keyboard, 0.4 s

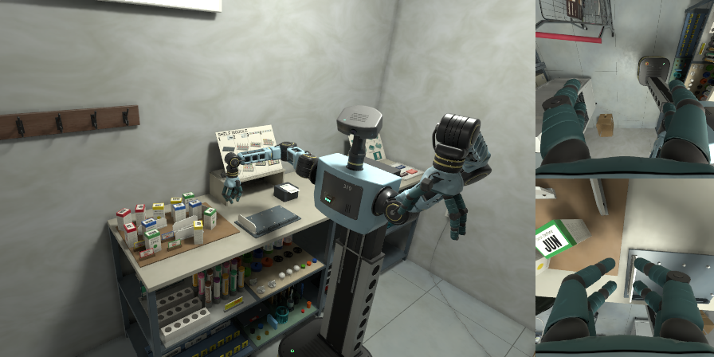R -138 817 1549, 2 100 -1, 70 -1 72, 23, tips 19 -20 131, 19 20 131, -19 20 131, -19 -20 131. L 420 387 686, 0 100 0, -62 0 78, 112, tips 19 66 131, 19 -66 131, -19 -66 131, -19 66 131. Base. Camera 969, 3 40 91, 100 -6 0

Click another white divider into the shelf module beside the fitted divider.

R> a81 f38 w30 q6 L> a2
